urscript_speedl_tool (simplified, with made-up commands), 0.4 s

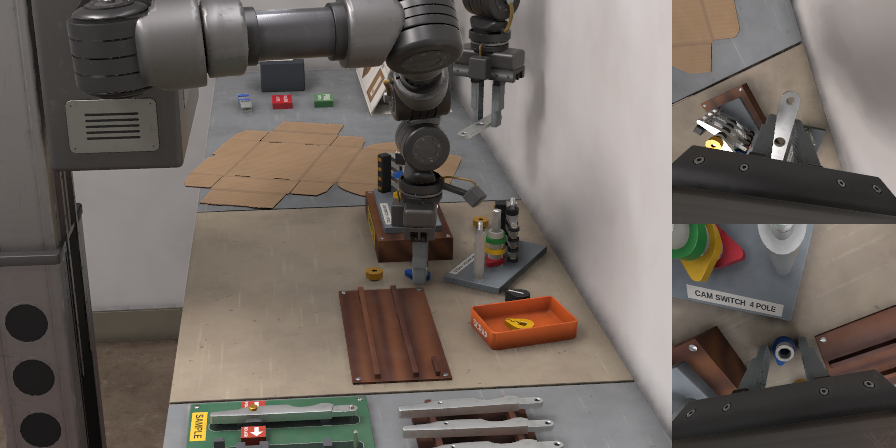R 119 717 1601, 0 100 0, -12 0 -99, 40. L 249 543 1844, 0 100 0, 84 0 -54, 23. Base. Camera 730, -1 37 93, 100 2 0

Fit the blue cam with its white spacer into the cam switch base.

right: speedl(in_tool([0.000, -0.001, -0.006, 0.00, 0.00, 0.00]), a=5)
right: rq_move(202)
left: speedl(in_tool([0.000, 0.000, 0.000, 0.00, 0.00, 0.00]), a=5)
left: rq_move(225)
set_base([0.000, 0.000, 0.000])
